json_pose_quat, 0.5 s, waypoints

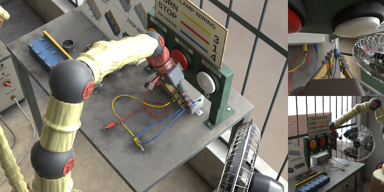R 596 131 997, 29 -41 -86, 12 -88 46, 15. Camera -30 -650 2345, 30 52 -80, 86 -51 0
{"arm": {"position": [0.596, 0.131, 0.997], "rotation": [0.226, 0.961, 0.092, 0.129], "gripper": 0.015}}

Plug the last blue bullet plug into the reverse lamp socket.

{"arm": {"position": [0.612, 0.130, 1.001], "rotation": [0.229, 0.958, 0.106, 0.135], "gripper": 0.000}}
